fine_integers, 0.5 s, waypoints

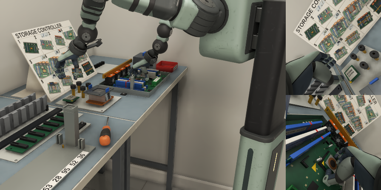R 516 -28 4, 0 0 -100, 94 35 0, 25, tips 13 13 91, 13 66 91, 5 36 62, -8 34 55. L 541 349 107, 0 -1 -100, -94 -34 0, 40, tips 12 -13 105, 17 -66 105, 4 -66 105, -11 -66 102. Base. Camera -434 1052 481, 61 -71 -36, -75 -66 2
51649,-2824,396,-17928,-25795,91,2493,1313,1342,9075,1317,6552,9148,503,3638,6235,-832,3379,5547,54069,34867,10662,25682,-17966,28,4030,1220,-1283,10460,1721,-6566,10504,381,-6579,10546,-1063,-6571,10222,0,0,0

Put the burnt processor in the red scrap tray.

51649,-2786,1275,-17925,-25792,98,982,1312,1847,8959,1418,5979,9023,504,3645,5780,-832,3380,5222,54063,34856,10667,25678,-17964,26,4029,1235,-1285,10462,1717,-6573,10501,379,-6587,10543,-1061,-6591,10240,-6,6,0
